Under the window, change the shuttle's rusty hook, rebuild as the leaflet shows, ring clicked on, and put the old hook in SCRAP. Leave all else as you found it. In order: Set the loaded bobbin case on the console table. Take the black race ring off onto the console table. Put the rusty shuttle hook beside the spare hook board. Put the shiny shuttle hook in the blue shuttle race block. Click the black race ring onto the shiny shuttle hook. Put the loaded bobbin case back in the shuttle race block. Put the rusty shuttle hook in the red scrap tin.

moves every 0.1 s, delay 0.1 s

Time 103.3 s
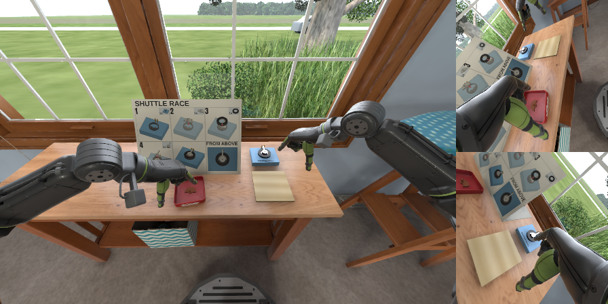C542 R558590345501600500442500581071t515488623i515605624m506544574r490540566l479539559e621569276 L463597316501600501425501433070t515512623i515399625m506456574r490460566l479461560e378572273

hold
hold
hold
hold
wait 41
done
